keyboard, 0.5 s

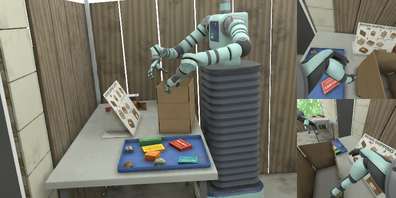R 46 349 1906, 47 76 -45, -79 12 -60, 81, tips 13 -20 97, 18 100 97, 3 104 95. L 99 359 1569, 7 67 74, 89 -37 26, 38, tips 12 -14 104, 18 -65 105, 3 -65 105. Base. Camera 660, -2 25 97, 100 8 0

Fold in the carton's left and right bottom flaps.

R> d38 f10 w10 k6 q16 j25 thumb 0 -7 -3 index 0 5 -2 middle 0 3 -1 L> a18 f28 w24 k4 e11 j11 x14 thumb 0 -5 0 index 0 6 0 middle 0 7 0
